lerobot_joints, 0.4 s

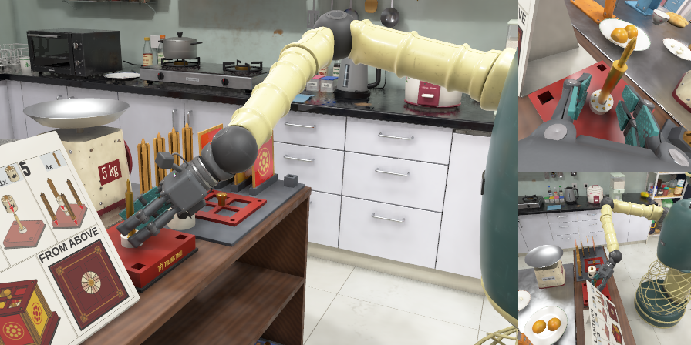R joints 103 15 67 107 36 48 89, 776 231 71, 66 46 -59, 57 -82 0, 54. Torso joints 538. Base. Camera 209 948 468, 38 -87 -31, -91 -41 1
{"j1.pos": 103.1, "j2.pos": 14.6, "j3.pos": 66.6, "j4.pos": 106.8, "j5.pos": 35.9, "j6.pos": 47.8, "j7.pos": 88.8, "grip.pos": 48, "t1.pos": 537.8, "forward.pos": 0.0, "left.pos": 0.0, "turn_left.pos": 0.0}

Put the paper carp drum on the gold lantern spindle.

{"j1.pos": 107.8, "j2.pos": 21.0, "j3.pos": 67.6, "j4.pos": 117.9, "j5.pos": 37.5, "j6.pos": 51.8, "j7.pos": 90.2, "grip.pos": 51, "t1.pos": 537.9, "forward.pos": -0.1, "left.pos": 0.0, "turn_left.pos": 0.0}
